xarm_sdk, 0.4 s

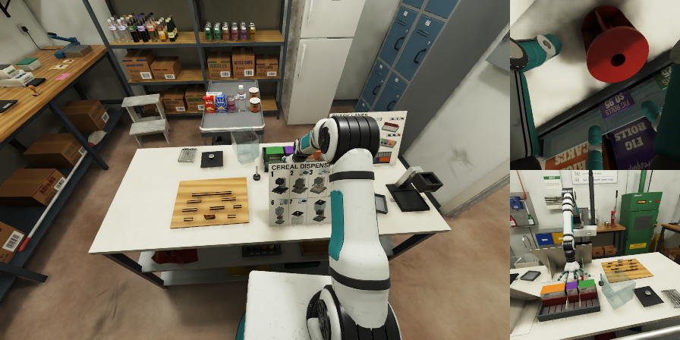R 711 38 49, 27 4 -96, 96 12 27, 112, tips 0 -63 147, 111 -36 131, 38 53 147, -38 52 146, -112 -36 129. Base. Camera 21 192 854, 65 4 -76, 7 -100 0
arm.set_servo_cartesian([711.4, 38.3, 49.5, 164.4, -0.2, 97.2])
arm.set_gripper_position(602)
arm.move_thumb(0.0, -62.9, 146.6)
arm.move_index(111.4, -36.3, 130.5)
arm.move_middle(38.0, 52.8, 146.6)
arm.move_ring(-37.5, 51.9, 146.4)
arm.move_little(-112.4, -36.4, 129.4)
base.move(0.0, 0.0, 0.0)

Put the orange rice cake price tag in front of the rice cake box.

arm.set_servo_cartesian([711.9, 38.2, 52.7, 164.5, -0.2, 97.2])
arm.set_gripper_position(584)
arm.move_thumb(0.0, -62.7, 146.6)
arm.move_index(112.8, -36.9, 128.7)
arm.move_middle(36.3, 50.2, 147.0)
arm.move_ring(-36.9, 50.6, 146.8)
arm.move_little(-112.5, -36.4, 128.9)
base.move(-0.1, -0.1, 0.0)
